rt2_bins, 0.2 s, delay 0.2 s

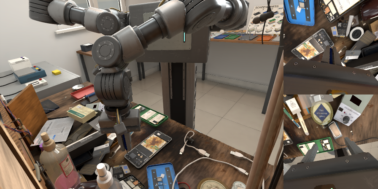R 371 -140 92, 0 0 -100, -41 -91 0, 88. L 589 -19 45, 0 1 -100, 35 -94 -1, 8. Base. Camera 912 215 425, -80 -39 -47, -38 92 -11

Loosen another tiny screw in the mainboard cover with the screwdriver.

0 128 128 128 128 128 128 51 128 128 128 128 128 43 255 128 128 128
